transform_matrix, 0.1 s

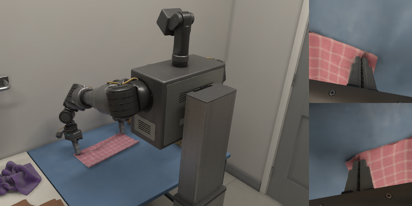R 593 -133 828, -20 6 -98, -98 -6 20, 2. L 572 182 825, -29 -5 -95, 95 3 -30, 2. Base. Camera -690 844 1755, 65 -63 -41, -68 -73 4
right matrix: 0.041 -0.978 -0.203 0.593 -0.996 -0.055 0.064 -0.133 -0.073 0.200 -0.977 0.828; gripper: 0.002
left matrix: -0.049 0.954 -0.294 0.572 0.998 0.034 -0.054 0.182 -0.041 -0.296 -0.954 0.825; gripper: 0.002
base: 0.000 0.000 0.000

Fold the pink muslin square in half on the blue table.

right matrix: 0.042 -0.981 -0.191 0.595 -0.997 -0.054 0.060 -0.133 -0.070 0.188 -0.980 0.827
left matrix: -0.057 0.960 -0.276 0.575 0.998 0.044 -0.052 0.181 -0.038 -0.278 -0.960 0.824; gripper: 0.000
